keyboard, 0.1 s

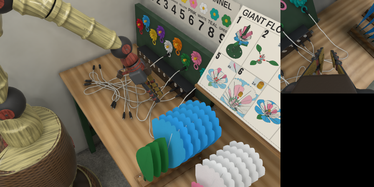R 40 788 772, 46 88 -4, -9 0 -100, 24. Camera 919, -3 71 71, 100 4 0

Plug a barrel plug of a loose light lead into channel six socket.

> a15 f5 w2 i1 e9 j2
